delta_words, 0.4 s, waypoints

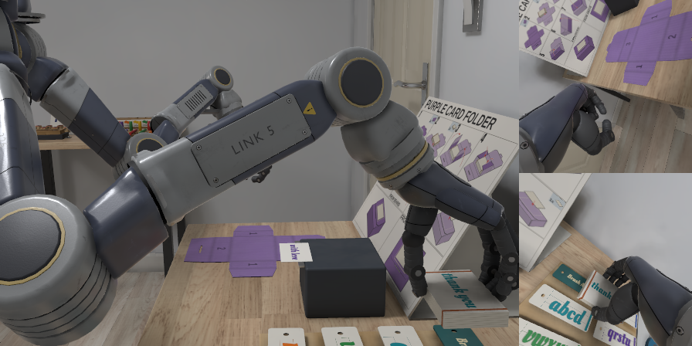R 198 240 526, 3 100 -1, 100 -3 3, 55, tips 16 12 125, 21 82 125, 4 82 125, -13 82 121, -28 78 109. L -25 291 1190, 0 99 13, -77 -8 63, 3, tips 18 -33 106, 18 -60 108, 6 -44 74, -10 -40 66, -21 -39 60. Base. Camera 363, 0 22 98, 100 2 0

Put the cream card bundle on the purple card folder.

R left 89 up 6 away 34 tipleft 1 close 15t500522496i500487499m500492499r500497500l500500500 L right 0 open 1t500500500i500500500m500500499r500500500l500500500 B500500500
